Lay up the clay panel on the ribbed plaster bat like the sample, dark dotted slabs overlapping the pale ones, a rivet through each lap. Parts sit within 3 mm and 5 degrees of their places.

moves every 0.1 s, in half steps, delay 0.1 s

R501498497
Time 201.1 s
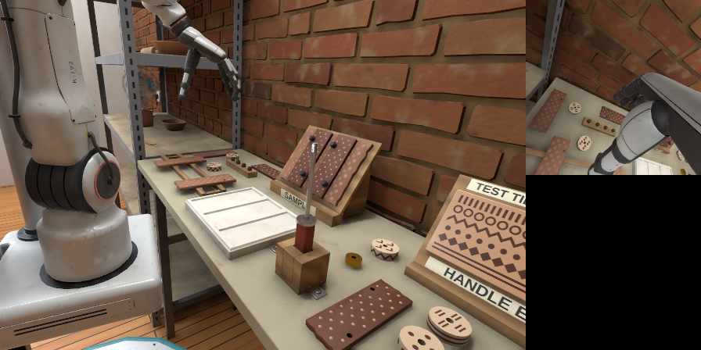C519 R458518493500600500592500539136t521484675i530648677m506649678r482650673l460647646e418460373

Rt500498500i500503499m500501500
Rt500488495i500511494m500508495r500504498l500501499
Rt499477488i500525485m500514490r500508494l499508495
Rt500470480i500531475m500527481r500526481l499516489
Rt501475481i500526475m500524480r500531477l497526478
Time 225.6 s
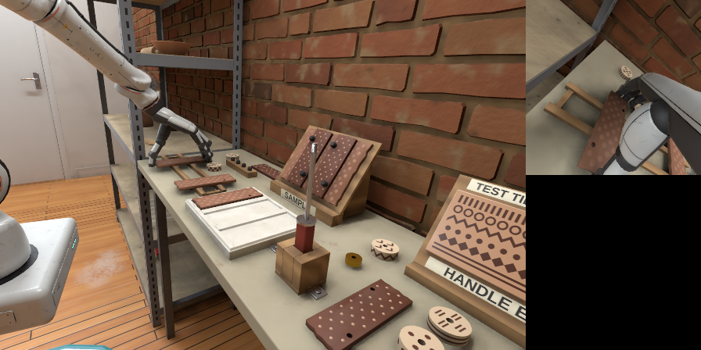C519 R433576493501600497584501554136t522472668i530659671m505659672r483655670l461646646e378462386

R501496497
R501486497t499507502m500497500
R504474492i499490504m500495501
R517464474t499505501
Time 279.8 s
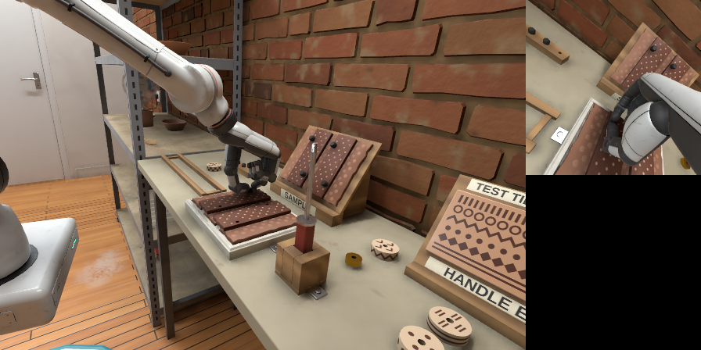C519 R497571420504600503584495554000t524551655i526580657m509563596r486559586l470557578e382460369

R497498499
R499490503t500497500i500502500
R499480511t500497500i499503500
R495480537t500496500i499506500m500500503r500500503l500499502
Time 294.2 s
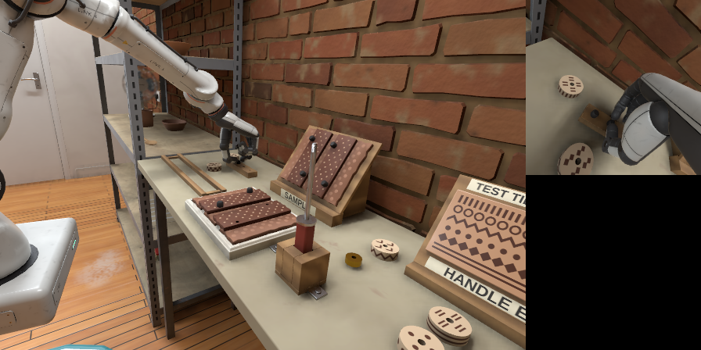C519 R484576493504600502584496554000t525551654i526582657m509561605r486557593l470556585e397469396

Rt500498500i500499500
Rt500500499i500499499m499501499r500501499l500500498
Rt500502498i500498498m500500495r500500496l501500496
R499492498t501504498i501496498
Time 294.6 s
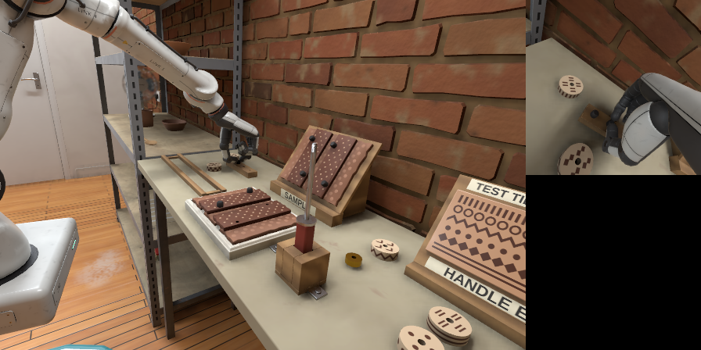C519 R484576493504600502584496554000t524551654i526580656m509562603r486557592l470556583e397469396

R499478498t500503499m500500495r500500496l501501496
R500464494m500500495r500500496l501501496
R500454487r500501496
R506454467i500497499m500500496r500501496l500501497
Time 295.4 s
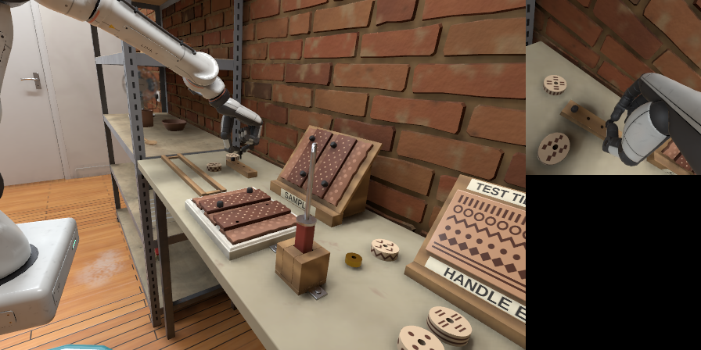C519 R488563478504600502584495554000t524551654i526580656m509562593r486558583l469558575e391464384

R526480393
R526482393m500501500r499501499
R526484393
R526490393
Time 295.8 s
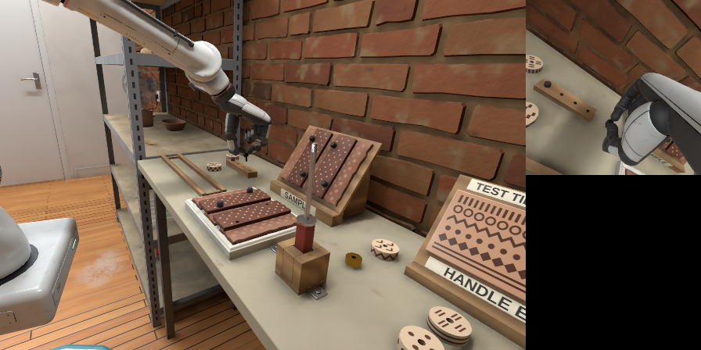C519 R494559455504600503584495554000t525552654i526580657m509563591r486560582l469559575e385461375

R528496392
R528502392
R527506390
R525510391
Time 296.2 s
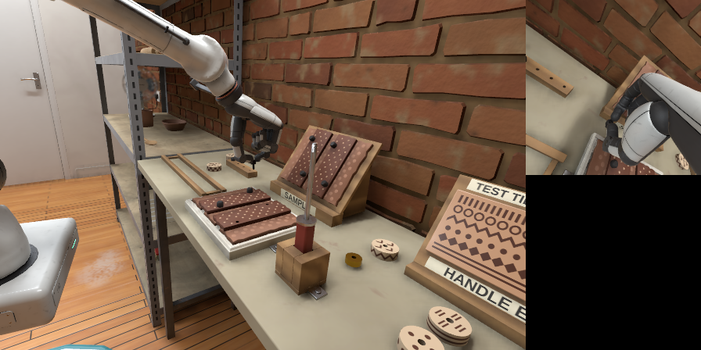C519 R500558433504600503584495554000t525552654i526580657m509563591r485560582l469559574e382461370

R526512393
R526516399
R522518407
R517520429
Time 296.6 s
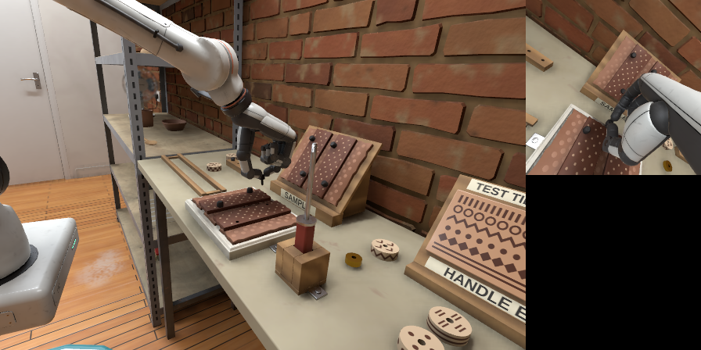C519 R506561410504600503584495554000t525552654i526580657m509563591r485560582l469559574e384461368

R508522461
R503520484
hold
R497500499
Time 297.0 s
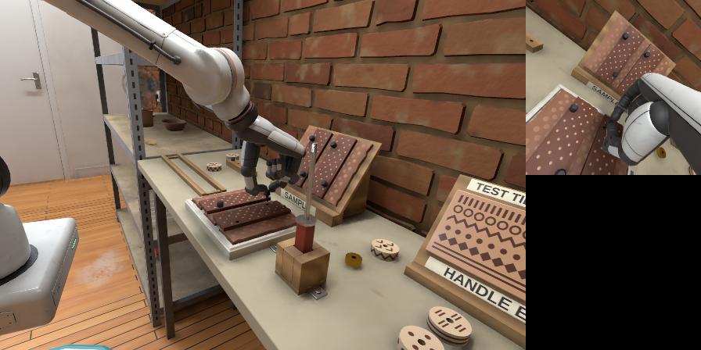C519 R508566403503600503584496554000t525552654i526580657m509563591r485560582l469559574e386461368

hold
hold
hold
hold
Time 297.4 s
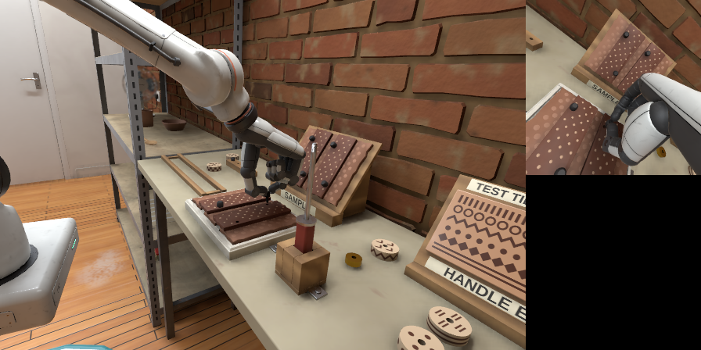C519 R507566403504600502584496554000t525552654i526580657m509563591r485560582l469559574e386461368

R499500503
hold
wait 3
R499500498
R500504500
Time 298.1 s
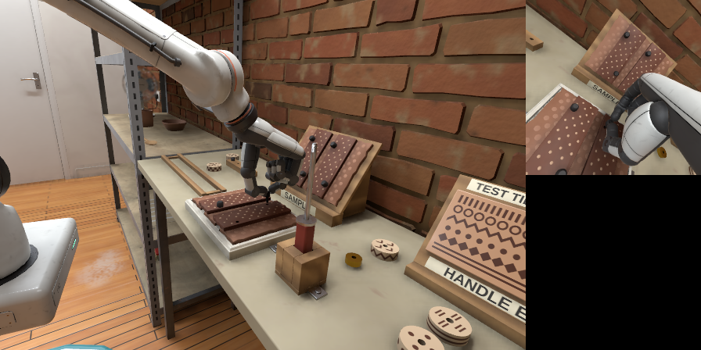C519 R507566403504600502584496554000t525552654i526580657m509563591r485560582l469559574e386461368

R500508500
R497510499
R499510498
R499510498
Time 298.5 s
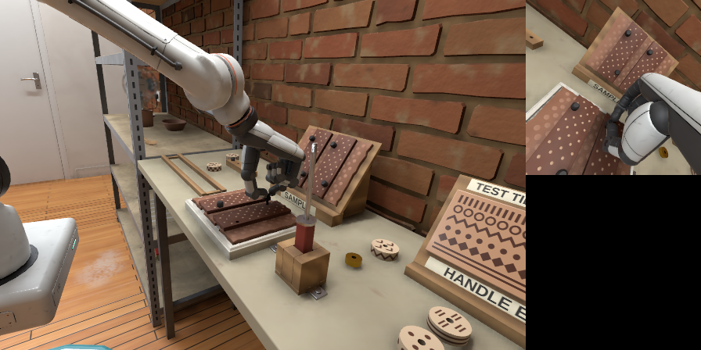C519 R507568403504600502584496554000t525552654i526580657m509563591r485560582l469559574e387461368

R499510498
R499510498
R499508498
R499506498
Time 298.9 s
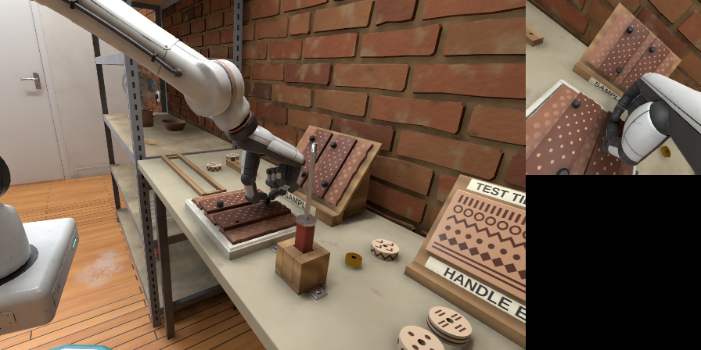C519 R508570403504600502584496554000t525552654i526580657m509563591r485560582l469559574e388461368

hold
R499500498
hold
hold
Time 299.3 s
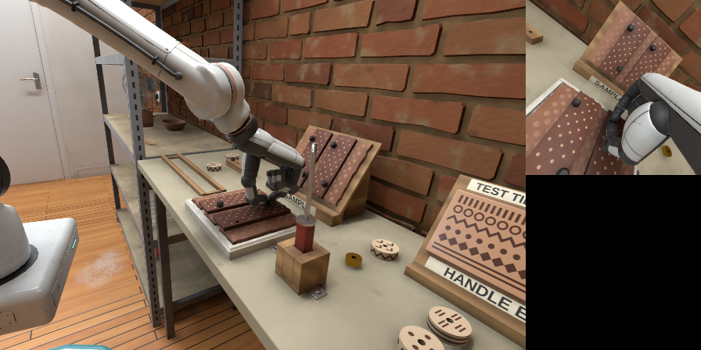C519 R508571402504600502584496554000t525552654i526580657m509563591r485560582l469559574e389462368

R498500501t500503499
R498502501t500501500i500499500
Rt500499500i500501500
R498498501t500498500i500502500
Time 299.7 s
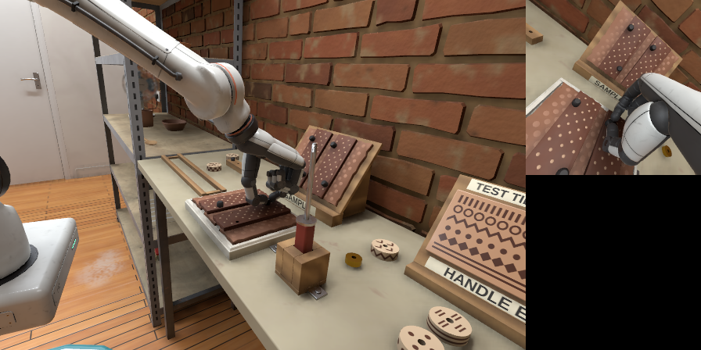C519 R508571402504600502584496554000t524551654i526580657m509563591r485560582l469559574e389462368

R497488503t500497500i499503500
R495476510t500497500i499504500m500500501r500500501l500500501
R489472537t500496500i499505500m500499506r500500504l500499502
R480476568m500500506r500499505l501496505
